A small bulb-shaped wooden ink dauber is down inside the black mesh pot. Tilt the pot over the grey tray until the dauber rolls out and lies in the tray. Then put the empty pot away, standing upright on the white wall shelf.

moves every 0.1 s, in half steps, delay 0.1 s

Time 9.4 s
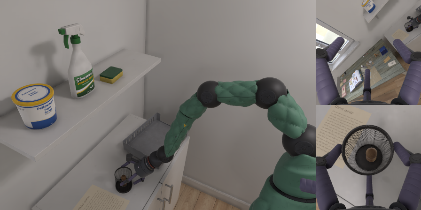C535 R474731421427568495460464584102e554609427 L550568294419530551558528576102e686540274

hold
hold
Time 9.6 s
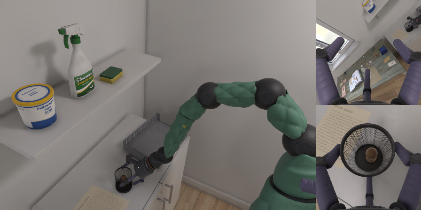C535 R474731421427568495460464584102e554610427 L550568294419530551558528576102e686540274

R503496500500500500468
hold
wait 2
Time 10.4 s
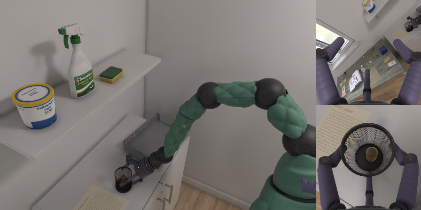C535 R474731421427569495460464584092e554609427 L550568294419530551558528576102e686540274

R501434498
R501416498
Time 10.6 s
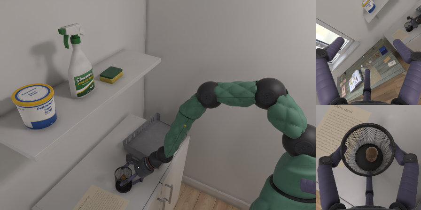C535 R474728421427569495460464584092e555605427 L550568294419530551558528576102e686540274

R502426497
R501452498
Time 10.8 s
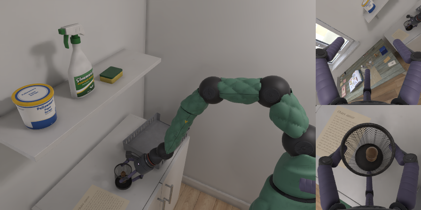C535 R474721421427569495460464584092e557599426 L550568294419530551558528576102e686540274

hold
hold
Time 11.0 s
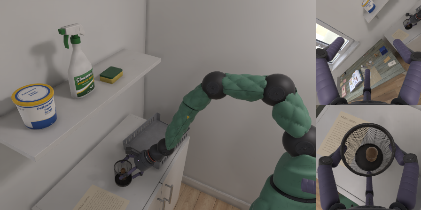C535 R474717421427569495460464584092e557597426 L551568294419530551558528576102e686540274

hold
hold
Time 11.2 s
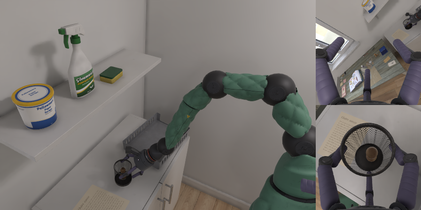C535 R474717421427569495460464584092e557597426 L550568294419530551558528576102e686540274

R513484522509494504500
R522474547518486509500
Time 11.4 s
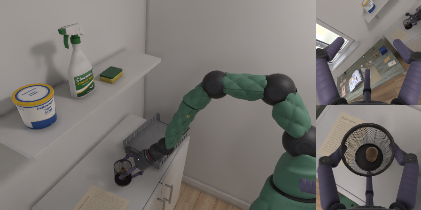C535 R474717421427569495460464584092e558597426 L550568294419530551558528576102e686540274

R532462574529478512500
R535458584532476514500
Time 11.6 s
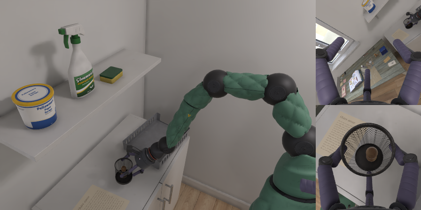C535 R476715426426567496457457580092e561595429 L550568294419530551558528576102e686540274

R537458591535474514500
R537460591535476514500
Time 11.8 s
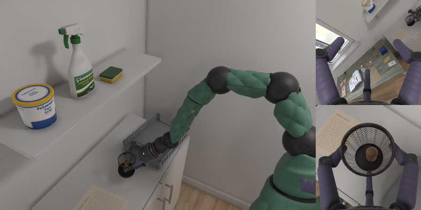C535 R479712434423564497454448572092e564594433 L550568294419530551558528576102e686540274

R538464589538476513500
R537466588538476513500
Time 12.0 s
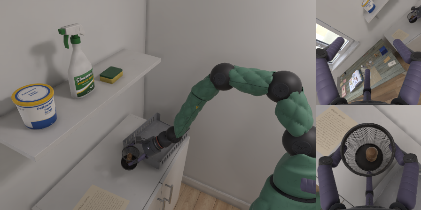C535 R482709442421561497450439562092e568592436 L550568294419530551558528576102e686540274

R535472587539476512500
R533478585539478512500
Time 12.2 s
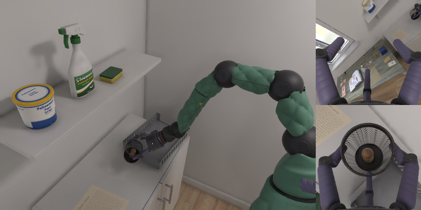C535 R485706449419558498449430551092e571592439 L550568294419530551558528576102e686540274

R533488583539480512500
R531494581540480513500
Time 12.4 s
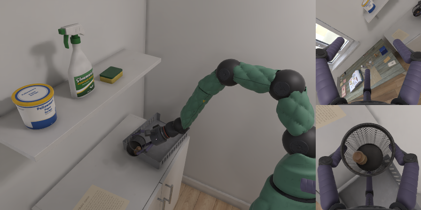C535 R487705457417556500448424538092e574593442 L550568294419530551558528576102e686540274

R530500580540480513500
R531506579542482511500
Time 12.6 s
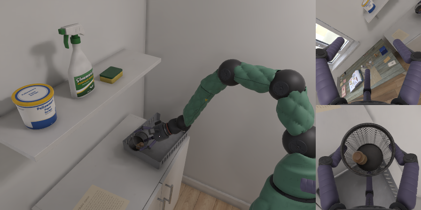C535 R490705464415553501449418526092e576595444 L550568294419530551558528576102e686540274

R529512574540482510500
R529516572540484510500
